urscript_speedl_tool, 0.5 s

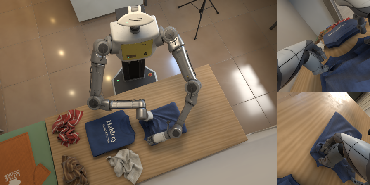R 43 1613 345, -35 93 -13, 88 37 30, 23, tips 15 31 134, 25 70 135, 6 70 135, -11 70 131. L 102 1615 176, -35 93 -12, 88 37 31, 22, tips 15 -32 134, 25 -70 135, 6 -70 135, -11 -70 131. Base. Camera 2459, 0 94 33, 100 0 0

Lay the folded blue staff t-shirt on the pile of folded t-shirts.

speedl(in_tool([0.001, -0.027, 0.014, 0.00, 0.00, 0.00]), a=5) # right
rq_move(199) # right
set_thumb([0.000, 0.000, 0.000]) # right
set_index([0.000, 0.000, 0.000]) # right
set_middle([0.000, 0.000, 0.000]) # right
set_ring([0.000, 0.000, 0.000]) # right
speedl(in_tool([0.000, -0.027, 0.012, 0.00, 0.00, 0.00]), a=5) # left
rq_move(202) # left
set_thumb([0.000, 0.000, 0.000]) # left
set_index([0.000, 0.000, 0.000]) # left
set_middle([0.000, 0.000, 0.000]) # left
set_ring([0.000, 0.000, 0.000]) # left
set_base([0.000, 0.000, 0.000])
